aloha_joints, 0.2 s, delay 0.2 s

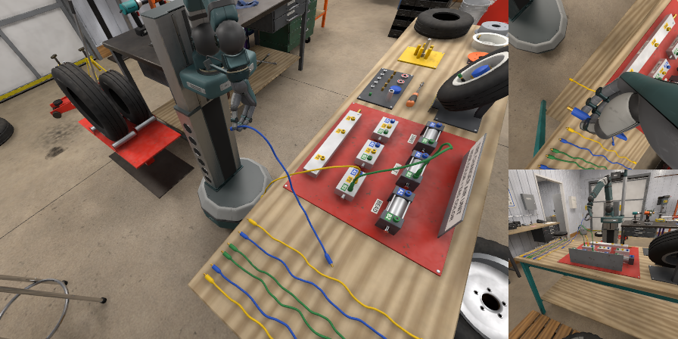R joints 27 2 133 29 -114, 391 -214 1110, 15 -70 -70, 20 71 -67, 3, tips 15 35 125, 25 57 125, 7 50 126. Torso joints 738. Base. Camera 806 -578 1570, -45 44 -78, 77 63 -8
[0.480, 0.039, 2.314, 0.508, -1.994, 0.03, 0.015, 0.035, 0.125, 0.025, 0.057, 0.125, 0.007, 0.050, 0.126, 0.738, 0.000, 0.000, 0.000]

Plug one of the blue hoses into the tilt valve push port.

[0.444, -0.142, 2.167, 0.996, -2.395, 0.00, 0.018, 0.062, 0.113, 0.022, 0.044, 0.120, 0.005, 0.035, 0.118, 0.738, 0.000, 0.000, 0.000]
